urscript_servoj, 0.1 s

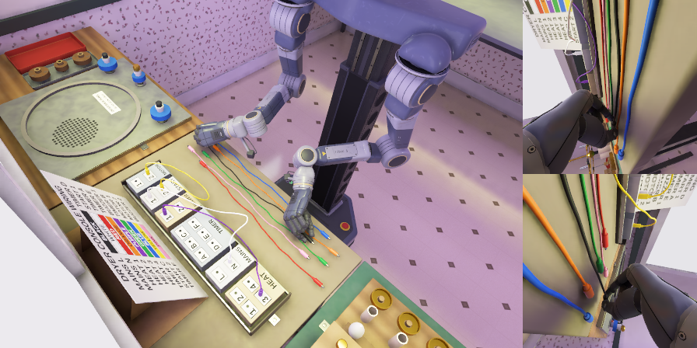R joints -5 -11 -13 103 -65 -75 14, 386 -303 28, -8 -82 -57, 99 -12 3, 1, tips 14 35 124, 16 57 126, 7 44 67, -10 41 59, -22 41 53. L joints -10 -11 -24 98 -68 -76 19, 394 217 11, 9 82 -57, -100 9 -4, 6, tips 13 -31 124, 15 -60 126, 7 -44 74, -10 -40 66, -21 -39 60. Torso joints 575. Base. Camera 883 437 920, -47 -41 -78, -71 70 7
servoj([-0.0956, -0.1972, -0.2300, 1.7974, -1.1333, -1.3017, 0.2490]) # right
rq_move(253) # right
set_thumb([0.014, 0.035, 0.124]) # right
set_index([0.016, 0.057, 0.126]) # right
set_middle([0.007, 0.044, 0.067]) # right
set_ring([-0.010, 0.041, 0.059]) # right
set_little([-0.022, 0.041, 0.053]) # right
servoj([-0.1724, -0.1852, -0.4106, 1.7175, -1.1905, -1.3208, 0.3343]) # left
rq_move(240) # left
set_thumb([0.013, -0.031, 0.124]) # left
set_index([0.015, -0.060, 0.126]) # left
set_middle([0.007, -0.044, 0.074]) # left
set_ring([-0.010, -0.040, 0.066]) # left
set_little([-0.021, -0.039, 0.060]) # left
set_torso([0.575])
set_base([0.000, 0.000, 0.0000])

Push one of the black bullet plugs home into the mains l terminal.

servoj([-0.0957, -0.1965, -0.2304, 1.7981, -1.1329, -1.3030, 0.2477]) # right
rq_move(255) # right
set_thumb([0.015, 0.042, 0.123]) # right
set_index([0.017, 0.050, 0.124]) # right
set_little([-0.021, 0.041, 0.053]) # right
servoj([-0.1714, -0.1845, -0.4095, 1.7198, -1.1822, -1.3218, 0.3280]) # left
rq_move(255) # left
set_thumb([0.015, -0.036, 0.124]) # left
set_index([0.016, -0.051, 0.125]) # left
set_ring([-0.010, -0.041, 0.065]) # left
set_base([0.000, 0.000, 0.0005])
